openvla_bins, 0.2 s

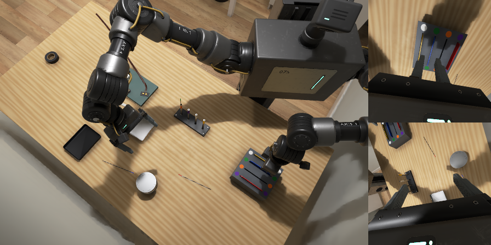R -141 47 832, 45 45 77, -67 74 -4, 110. L 314 158 939, 0 37 93, -59 75 -30, 26. Base. Camera 1068, 0 -38 -93

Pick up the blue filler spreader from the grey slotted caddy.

128 128 128 128 128 128 255 126 131 135 127 128 129 60 128 128 128
